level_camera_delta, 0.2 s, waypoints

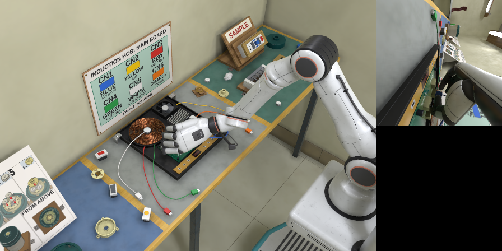R -81 1113 968, -70 53 48, -63 -12 -77, 8, tips 25 46 154, 25 88 157, 9 62 104, -14 57 92, -31 56 80. Base. Camera 1153, 0 73 69, 100 0 0

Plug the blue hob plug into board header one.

R514488493497500495505t500496501i499503500m500499502r500500501l500499502 B500500500
